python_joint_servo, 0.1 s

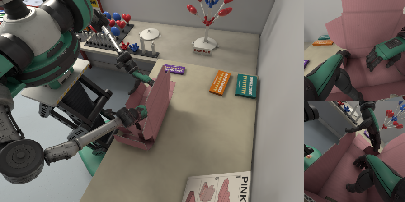R joints 71 36 -104 98 -93 33 143, 381 4 17, 5 0 -100, -3 100 0, 67, tips 15 8 124, 22 91 125, 4 90 125, -13 91 122, -28 92 108. L joints -23 47 -20 131 5 -35 75, 347 124 55, 16 -56 -81, -98 -19 -7, 96, tips 16 36 106, 21 -128 108, 5 -130 109, -14 -131 104, -30 -123 86. Torso joints 309. Base. Camera 670 -374 773, -30 53 -79, 92 37 -11
right.servo_j([1.246, 0.628, -1.808, 1.718, -1.621, 0.584, 2.502])
right.gripper.move(0.067)
right.move_thumb(0.015, 0.008, 0.124)
right.move_index(0.022, 0.091, 0.125)
right.move_middle(0.004, 0.090, 0.125)
right.move_ring(-0.013, 0.091, 0.122)
right.move_little(-0.028, 0.092, 0.108)
left.servo_j([-0.410, 0.820, -0.345, 2.285, 0.087, -0.619, 1.312])
left.gripper.move(0.096)
left.move_thumb(0.016, 0.036, 0.106)
left.move_index(0.021, -0.128, 0.108)
left.move_middle(0.005, -0.130, 0.109)
left.move_ring(-0.014, -0.131, 0.104)
left.move_little(-0.030, -0.123, 0.086)
torso.move(0.309)
base.move(0.000, 0.000, 0.000)

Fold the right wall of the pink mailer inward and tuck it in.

right.servo_j([1.223, 0.625, -1.809, 1.692, -1.603, 0.568, 2.464])
right.gripper.move(0.068)
right.move_thumb(0.015, 0.009, 0.125)
right.move_index(0.021, 0.092, 0.125)
right.move_middle(0.004, 0.091, 0.126)
right.move_little(-0.028, 0.093, 0.108)
left.servo_j([-0.388, 0.828, -0.344, 2.280, 0.114, -0.634, 1.313])
left.move_thumb(0.015, 0.025, 0.116)
left.move_index(0.021, -0.117, 0.117)
left.move_middle(0.004, -0.117, 0.119)
left.move_ring(-0.013, -0.118, 0.115)
left.move_little(-0.029, -0.115, 0.094)
